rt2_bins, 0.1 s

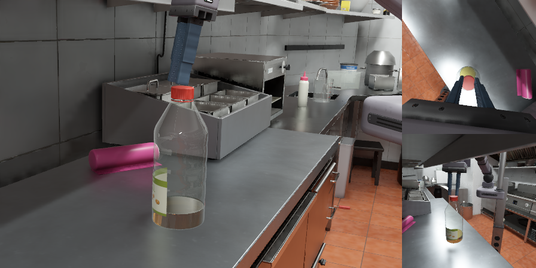R 202 573 306, 0 18 -98, 100 4 0, 32. Camera -721 914 414, 90 -38 -22, -38 -92 4

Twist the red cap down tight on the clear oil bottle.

0 127 128 128 128 128 152 191
